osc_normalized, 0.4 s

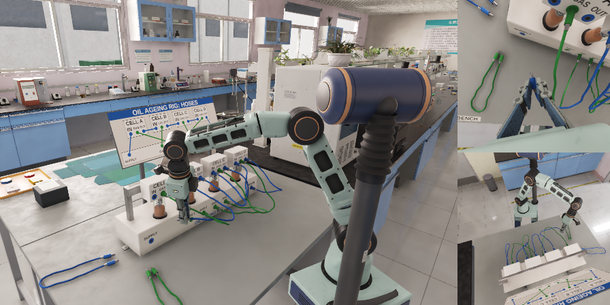R 364 408 192, 20 -12 -97, 76 -61 23, 12. Base. Camera -441 663 727, 83 -43 -34, -45 -89 2

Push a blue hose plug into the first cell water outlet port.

[0.148, -0.092, 0.375, 0.350, -0.071, -0.508, 0.99, 0.000, 0.000, 0.000]
